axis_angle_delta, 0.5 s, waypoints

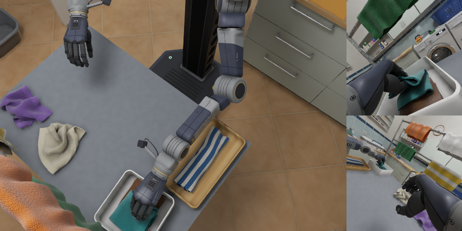R 492 -103 192, 35 37 -86, 74 46 50, 50, tips 15 14 124, 21 79 126, 4 80 126, -12 80 121, -27 82 110. L 770 346 83, 58 5 -81, -81 -7 -58, 0, tips 13 -44 123, 23 -55 127, 4 -63 126, -12 -72 121, -27 -77 109. Base. Camera 766 494 1099, -30 -23 -93, -61 79 0

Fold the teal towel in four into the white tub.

right position: 0.0 0.0 0.0; gripper: 5.0; thumb: 0.0 -0.1 0.0; index: 0.0 0.0 0.0; middle: -0.1 0.0 0.0; ring: 0.0 0.0 0.0; little: 0.0 0.0 0.0
left position: -0.2 0.0 -0.5; rotation: 0.81 -0.46 -0.36 0.5; gripper: 0.0; thumb: 0.3 0.0 -0.1; index: -0.2 0.6 -0.4; middle: 0.0 0.2 0.0; ring: 0.0 0.9 0.0; little: 0.0 1.1 0.0
base: 0.0 0.0 0.0
